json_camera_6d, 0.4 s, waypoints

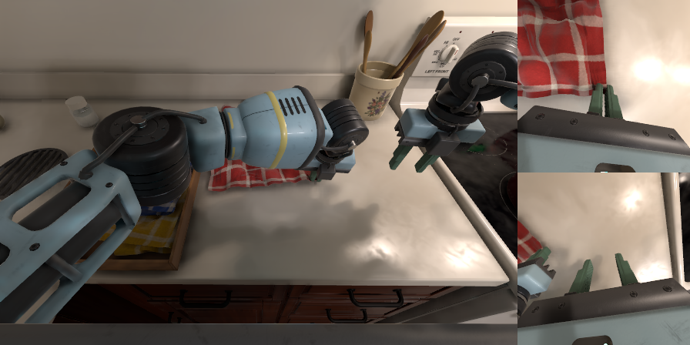R 312 -17 469, 2 60 80, 99 12 -11, 41. L 148 10 579, 2 44 90, 100 7 -5, 6. Base. Head 0 49. Camera 1374, 0 -66 -75
{"right": {"position": [0.312, -0.017, 0.469], "rotation": [0.161, -0.791, 0.590, 0.987, 0.120, -0.109], "gripper": 0.041}, "left": {"position": [0.148, 0.010, 0.579], "rotation": [0.084, -0.897, 0.435, 0.996, 0.067, -0.055], "gripper": 0.006}, "base": [0.000, 0.000, 0.000], "head": [0.000, 0.849]}

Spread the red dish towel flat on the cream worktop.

{"right": {"position": [0.301, -0.018, 0.470], "rotation": [0.161, -0.792, 0.589, 0.987, 0.120, -0.109], "gripper": 0.041}, "left": {"position": [0.121, -0.021, 0.541], "rotation": [0.078, -0.902, 0.425, 0.997, 0.060, -0.055], "gripper": 0.018}, "base": [0.000, 0.000, 0.000], "head": [0.001, 0.850]}
